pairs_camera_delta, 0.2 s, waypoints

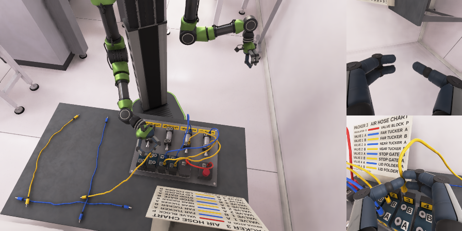R -110 186 923, 26 88 -40, -97 21 -15, 0, tips 0 -9 127, 12 6 132, -12 9 130. L 460 -283 1143, 17 99 -3, 1 3 100, 31, tips 0 24 129, 12 -24 130, -12 -24 130. Base. Camera 1073, 2 -51 -86

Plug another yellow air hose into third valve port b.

R: position x=+13 y=+20 z=+19 rotation rx=-1.8 ry=-0.9 rz=+0.9 thumb thumb_x=+0 thumb_y=+13 thumb_z=-8 index index_x=+0 index_y=-14 index_z=-10 middle middle_x=+0 middle_y=-10 middle_z=-6 | L: position x=+0 y=+0 z=+0 rotation rx=+0.0 ry=+0.1 rz=+0.0 grip=+1 thumb thumb_x=+0 thumb_y=+0 thumb_z=+0 index index_x=+0 index_y=+0 index_z=+0 middle middle_x=+0 middle_y=+0 middle_z=+0 | base forward=+0 left=+0 turn_left=+0.0
